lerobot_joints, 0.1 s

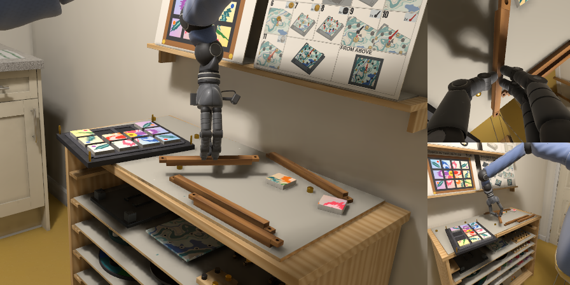R joints 114 29 -133 101 -76 23 -70, 709 -293 74, -26 -24 -94, -69 -63 35, 3, tips 0 -13 176, 15 12 179, -15 12 179. Torso joints 641. Base. Camera -245 -902 493, 80 50 -33, 55 -83 7
{"j1.pos": 114.1, "j2.pos": 28.8, "j3.pos": -133.0, "j4.pos": 100.9, "j5.pos": -76.3, "j6.pos": 22.8, "j7.pos": -70.3, "grip.pos": 2, "thumb_x.pos": 0.0, "thumb_y.pos": -13.4, "thumb_z.pos": 176.2, "index_x.pos": 15.2, "index_y.pos": 12.0, "index_z.pos": 178.7, "middle_x.pos": -15.2, "middle_y.pos": 11.6, "middle_z.pos": 179.0, "t1.pos": 640.9, "forward.pos": 0.0, "left.pos": 0.0, "turn_left.pos": 0.0}

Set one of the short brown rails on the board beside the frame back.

{"j1.pos": 113.2, "j2.pos": 21.0, "j3.pos": -132.9, "j4.pos": 97.8, "j5.pos": -77.6, "j6.pos": 21.5, "j7.pos": -80.2, "grip.pos": 0, "thumb_x.pos": 0.0, "thumb_y.pos": -5.0, "thumb_z.pos": 172.7, "index_x.pos": 15.2, "index_y.pos": 3.1, "index_z.pos": 174.8, "middle_x.pos": -15.2, "middle_y.pos": 1.0, "middle_z.pos": 174.6, "t1.pos": 640.9, "forward.pos": 0.0, "left.pos": 0.0, "turn_left.pos": 0.0}
